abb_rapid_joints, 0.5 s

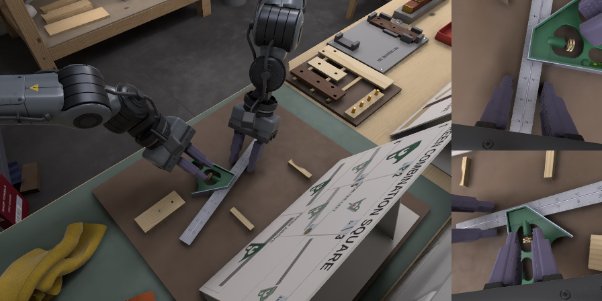R joints 74 39 -98 108 -36 -30 -49, 515 -45 60, 45 41 -79, 26 -91 -33, 17. L joints 88 27 -116 87 -37 6 -103, 543 49 28, 12 -43 -90, -96 -26 0, 36. Torso joints 622. Base. Camera 850 -277 622, -47 42 -78, 68 73 -1
T_ROB_R: MoveAbsJ [73.5,38.9,-98.4,108.3,-36.4,-29.6,-48.7], vmax, fine, tool0;
T_ROB_R: g_MoveTo 17.3;
T_ROB_L: MoveAbsJ [87.9,26.6,-116.4,87.1,-37.0,5.6,-102.8], vmax, fine, tool0;
T_ROB_L: g_MoveTo 35.6;
Set_torso [621.5];
Set_base [0.0,0.0,0.0];

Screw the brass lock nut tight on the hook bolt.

T_ROB_R: MoveAbsJ [72.3,38.2,-96.5,108.1,-39.1,-31.7,-39.8], vmax, fine, tool0;
T_ROB_R: g_MoveTo 0.3;
T_ROB_L: MoveAbsJ [88.5,27.1,-116.0,87.8,-37.3,5.8,-102.5], vmax, fine, tool0;
T_ROB_L: g_MoveTo 17.6;
